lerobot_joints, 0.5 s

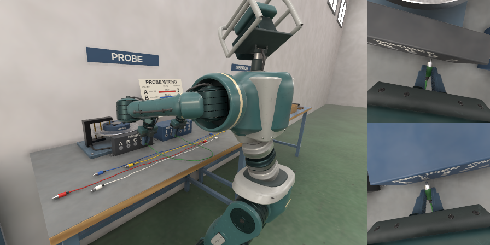R joints 83 22 -102 78 -115 63 -116, 600 -97 47, 40 1 -92, 2 -100 0, 14. L joints 81 29 -98 80 -115 64 -120, 599 141 47, 38 -1 -93, 0 -100 1, 14. Torso joints 433. Base. Camera -268 647 436, 70 -67 -26, -69 -73 1
{"right_j1.pos": 83.0, "right_j2.pos": 22.4, "right_j3.pos": -101.5, "right_j4.pos": 77.9, "right_j5.pos": -115.0, "right_j6.pos": 62.7, "right_j7.pos": -116.4, "right_grip.pos": 13, "left_j1.pos": 81.1, "left_j2.pos": 28.8, "left_j3.pos": -98.2, "left_j4.pos": 80.1, "left_j5.pos": -115.0, "left_j6.pos": 63.6, "left_j7.pos": -120.5, "left_grip.pos": 13, "t1.pos": 433.1, "forward.pos": 0.0, "left.pos": 0.0, "turn_left.pos": 0.0}

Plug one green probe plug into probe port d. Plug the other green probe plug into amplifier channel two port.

{"right_j1.pos": 82.5, "right_j2.pos": 20.1, "right_j3.pos": -100.9, "right_j4.pos": 72.2, "right_j5.pos": -113.3, "right_j6.pos": 61.7, "right_j7.pos": -120.1, "right_grip.pos": 0, "left_j1.pos": 80.8, "left_j2.pos": 26.6, "left_j3.pos": -97.7, "left_j4.pos": 74.8, "left_j5.pos": -113.8, "left_j6.pos": 62.5, "left_j7.pos": -123.7, "left_grip.pos": 0, "t1.pos": 433.1, "forward.pos": -0.1, "left.pos": 0.2, "turn_left.pos": 0.0}
